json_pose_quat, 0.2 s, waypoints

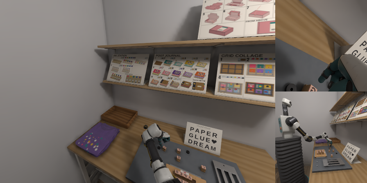R 545 -367 90, -18 -10 -98, 50 -86 0, 17, tips 15 24 124, 15 70 126, 6 43 74, -10 41 66, -22 39 59. Base. Camera 82 -28 757, 90 -24 -37, -26 -96 0
{"arm": {"position": [0.545, -0.367, 0.090], "rotation": [0.025, 0.960, 0.260, -0.101], "gripper": 0.017, "thumb": [0.015, 0.024, 0.124], "index": [0.015, 0.070, 0.126], "middle": [0.006, 0.043, 0.074], "ring": [-0.010, 0.041, 0.066], "little": [-0.022, 0.039, 0.059]}, "base": [0.000, 0.000, 0.000]}

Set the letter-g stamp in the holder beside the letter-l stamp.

{"arm": {"position": [0.542, -0.374, 0.073], "index": [0.015, 0.068, 0.126], "middle": [0.006, 0.044, 0.073], "little": [-0.022, 0.040, 0.059]}}
